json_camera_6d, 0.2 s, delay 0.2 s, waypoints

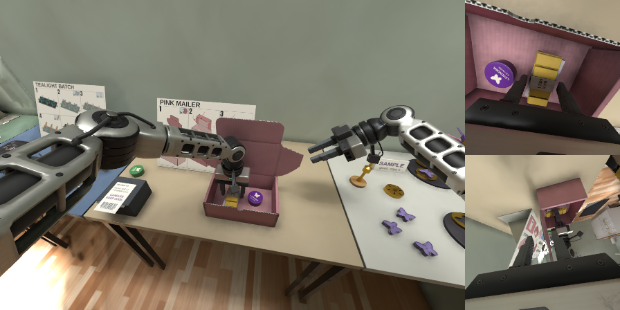R 257 -2 532, -76 40 52, -17 65 -74, 37. L 1 140 623, 1 75 66, -99 -10 13, 60. Base. Head 5 41. Camera 557, 0 -75 -66
{"right": {"position": [0.257, -0.002, 0.532], "rotation": [0.633, 0.648, 0.423, -0.168, 0.649, -0.742], "gripper": 0.037}, "left": {"position": [0.001, 0.140, 0.623], "rotation": [-0.165, 0.651, -0.741, -0.986, -0.102, 0.130], "gripper": 0.060}, "base": [0.000, 0.000, 0.000], "head": [0.081, 0.722]}

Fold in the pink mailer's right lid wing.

{"right": {"position": [0.257, -0.002, 0.532], "rotation": [0.633, 0.648, 0.423, -0.168, 0.648, -0.742], "gripper": 0.037}, "left": {"position": [0.000, 0.111, 0.597], "rotation": [-0.174, 0.650, -0.739, -0.985, -0.109, 0.136], "gripper": 0.060}, "base": [0.000, 0.000, 0.000], "head": [0.080, 0.722]}
